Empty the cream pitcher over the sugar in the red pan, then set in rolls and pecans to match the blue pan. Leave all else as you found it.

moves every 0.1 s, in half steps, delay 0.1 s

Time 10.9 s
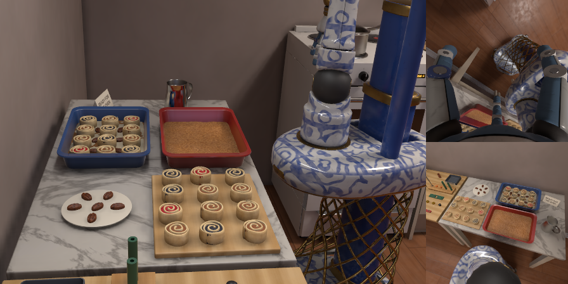C524 R607609691500600501538501407142t500418647i571541647m429541647e594523614

hold
R500496500
R500484500e500484500
R500468500e500466500
R500454500e500456500
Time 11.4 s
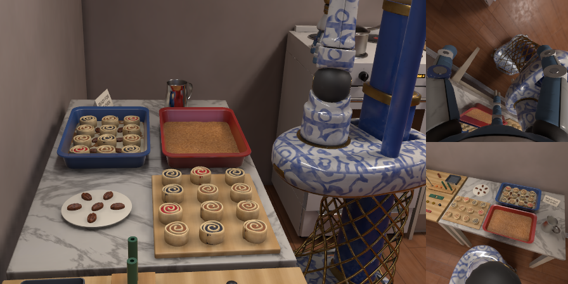C524 R607607691500600501538501407142t500418647i571541647m429541647e594522614

R500446500e500456498
R500450500e500456498
R500456500e500456500
R500458500e500456500
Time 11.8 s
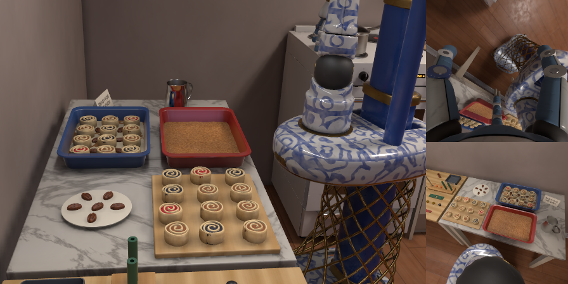C524 R607596691500600501538501407142t500418647i571541647m429541647e594512613

R500456500e500456500
R500456500e500456500
R500458500e500456500
R500468500e500458502
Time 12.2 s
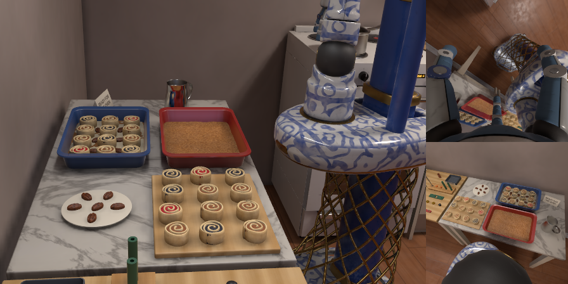C524 R607587691500600501538501407142t500418647i571541647m429541647e594503613

R500482500e500472504
hold
hold
hold
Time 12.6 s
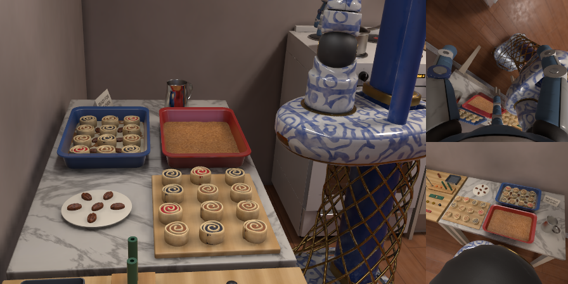C524 R607584691500600500538501407142t500418647i571541647m429541647e594497614

hold
hold
B500504494
B501512480
B503524462
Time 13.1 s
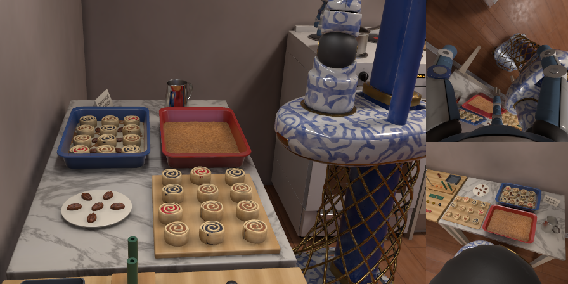C524 R607584691500600500537500407142t500418647i571541647m429541647e594497613

B504533447
B505538439
B505538440
R498500500 B504534447
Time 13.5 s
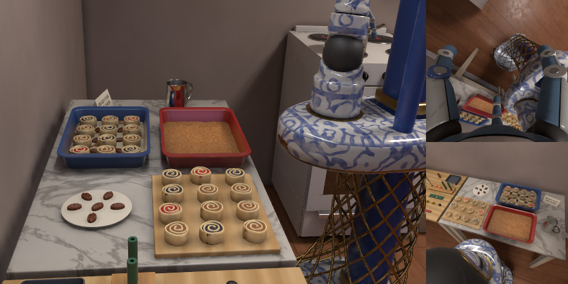C524 R624584676500600501524501403142t500418647i571541647m429541647e600497602

B503524461
B501512480
hold
hold
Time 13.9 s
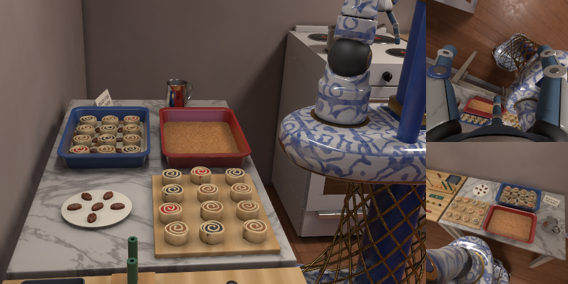C524 R636583662500600501512501401142t500418647i571541647m429541647e603497592

hold
hold
R458504500500486502500t500504500i497498500m503498500
R414508500500472504500t500509500i492495500m508495500
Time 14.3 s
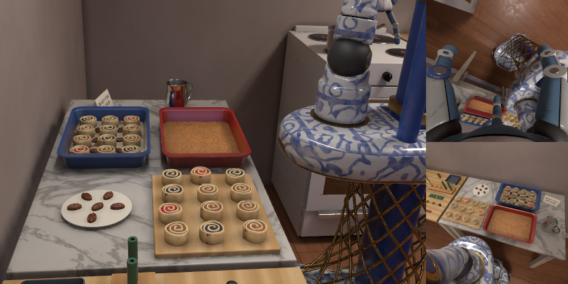C524 R636584663500600501513501401142t500418647i571541647m429541647e603497592

R384510500500462506500t500512500i490494500m510494500
R372512500500456508500t500510500i491495500m509495500
R368514500500454508500t500507500i491495500m509495500
R366514500500454508500t500505500i491495500m509495500
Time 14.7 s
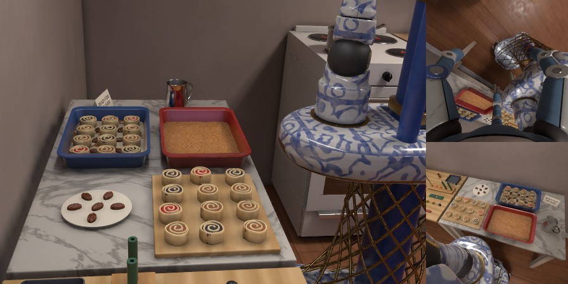C524 R613586663496600500538502407122t500431647i560535647m440535647e598496589

R366514502500454510500t500505500i492496500m508496500
R366514502498456510500t500506500i497498500m503498500
R366514500498456510500t500501500i497499500m503499500
R366514500500454510500t500508500i484491499m516491499e494508530
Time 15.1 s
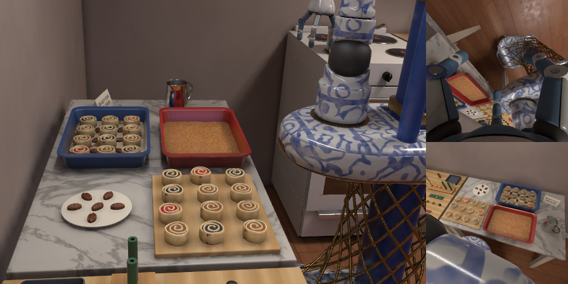C524 R585589664491600498566504425104t500438647i551530647m449530647e594496590

R366512502500454510500t500501500i499499500m501499500
R368512502500456510500t500504500i497498500m502498500
R366514502500456510500t500500499i507504500m493504500
R366514502500456510500
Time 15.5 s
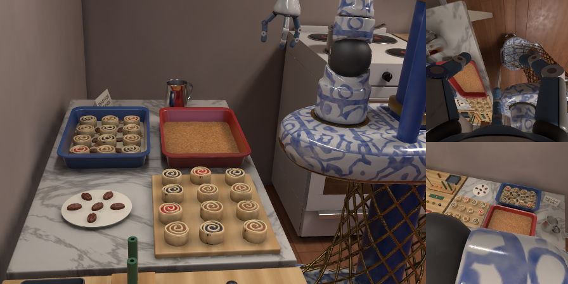C524 R556592664487599493587508451093t500442647i546526647m454526647e591498598

R366514502500458510500e472530566
R364514502502460508500e466536570
R364516502502464508500
R366520502500464508500
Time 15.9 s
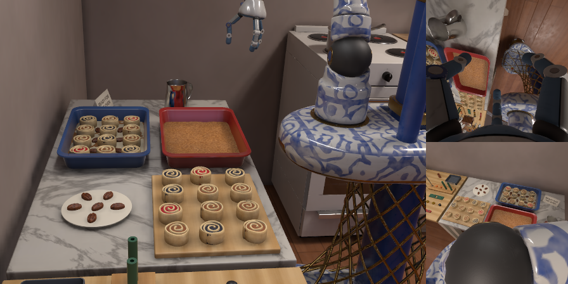C524 R528595664485598489597512480099t500442646i550529647m450529647e585504612

R366526500500462508500
R368532498500460510500e430568560
R374542496502454510500e428576556
R386550496502452510500
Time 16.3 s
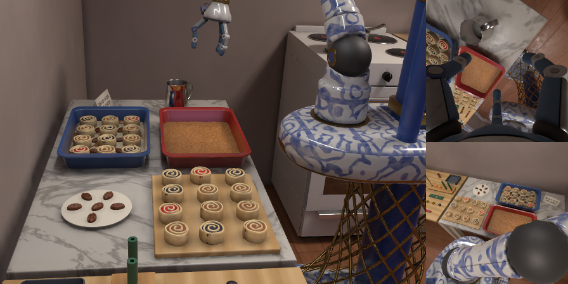C524 R499600663484597484598517508099t500442646i550529647m450529647e570517625

R410558492500464508500
R438562492500480506500
R468552494502492504500
R488536494
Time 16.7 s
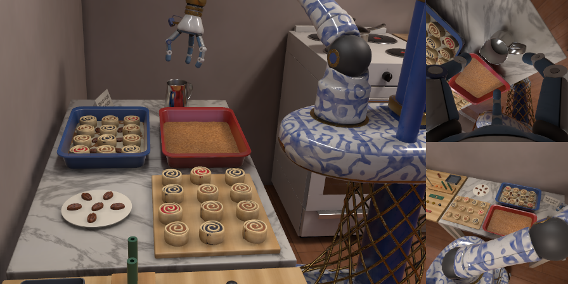C524 R480612662485597479592521533099t500442646i550529647m450529647e556532632

R498518496500500502500
hold
R500500502
hold
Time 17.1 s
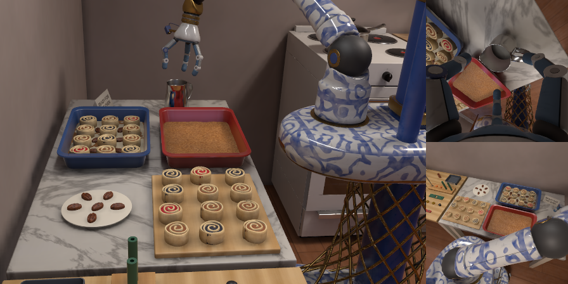C524 R478617661484597479591522534099t500442646i550529647m450529647e555534633

hold
hold
R498524502500494500500
R496550502500490500500
R494560500e490532514
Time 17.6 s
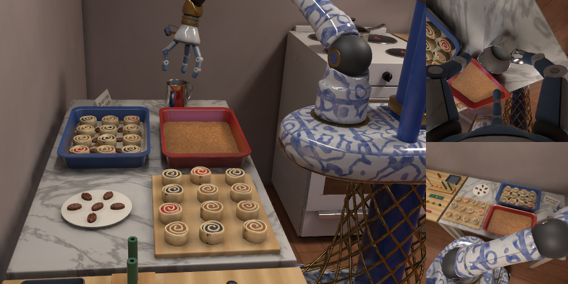C524 R478620661484597479590523537099t500442646i550529647m450529647e554535634

R494556494e492528512
R494554490e492524508
R492552488502498500500e488522506
R494544490
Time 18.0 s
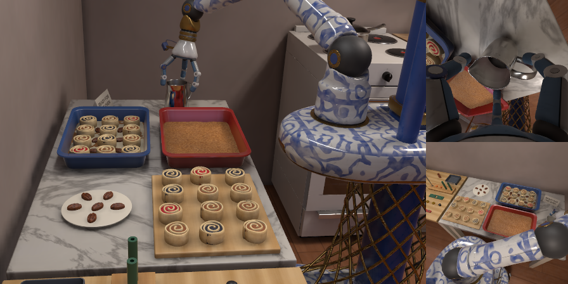C524 R477632660485597479590522538099t500442646i550529647m450529647e552541636

R496532492
R498518496
hold
hold
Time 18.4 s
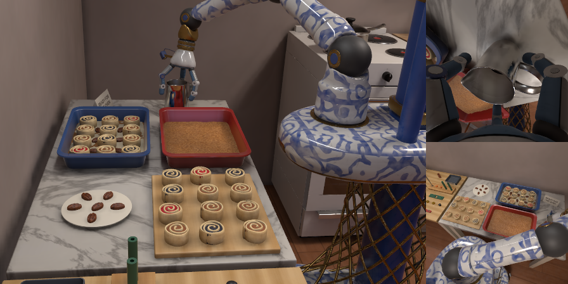C524 R476638659485597479589522539099t500442646i550529647m450529647e550544637

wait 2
Rt500505501i498499500m502499500
Rt500507501i496498500m504498500
Rt500506500
Rt500502500i496498500m504498500
